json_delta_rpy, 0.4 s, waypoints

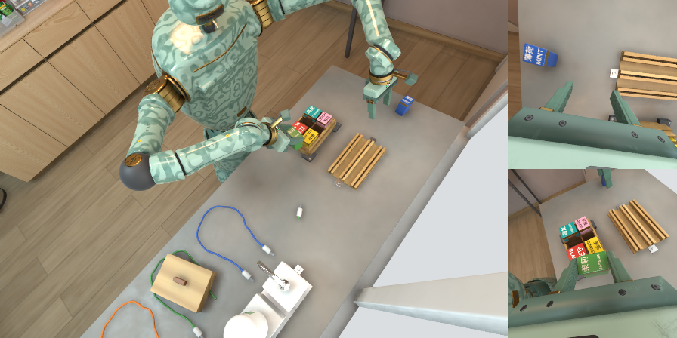R 486 -46 147, 17 70 -70, 97 -24 0, 52. L 639 228 96, 25 -4 -97, -10 -99 1, 70. Base. Camera 792 -409 870, -40 23 -89, 74 65 -17

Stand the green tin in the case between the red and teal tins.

{"right": {"position": {"x": -26.1, "y": 90.2, "z": 10.0}, "rotation": {"roll": 0.4, "pitch": -0.2, "yaw": 11.5}, "grip": 0.40}, "left": {"position": {"x": 44.4, "y": 85.7, "z": 0.0}, "rotation": {"roll": 1.7, "pitch": 11.6, "yaw": -2.6}}, "base": {"forward": -0.4, "left": 0.8, "turn_left": 0.0}}
